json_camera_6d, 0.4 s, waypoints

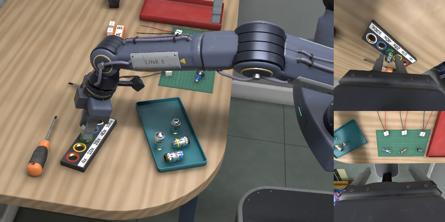R 124 -268 1401, -7 75 66, 6 -66 75, 110. L -189 41 1289, -32 70 64, 25 71 -66, 32. Camera 944, 7 -75 -66
{"right": {"position": [0.124, -0.268, 1.401], "rotation": [-0.996, -0.091, 0.004, 0.063, -0.659, 0.750], "gripper": 0.110}, "left": {"position": [-0.189, 0.041, 1.289], "rotation": [0.913, 0.050, 0.405, 0.253, 0.710, -0.657], "gripper": 0.032}}

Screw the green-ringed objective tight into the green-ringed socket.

{"right": {"position": [0.124, -0.268, 1.401], "rotation": [-0.996, -0.091, 0.003, 0.063, -0.658, 0.750], "gripper": 0.110}, "left": {"position": [-0.188, 0.040, 1.289], "rotation": [0.436, -0.486, 0.757, 0.840, 0.521, -0.150], "gripper": 0.032}}
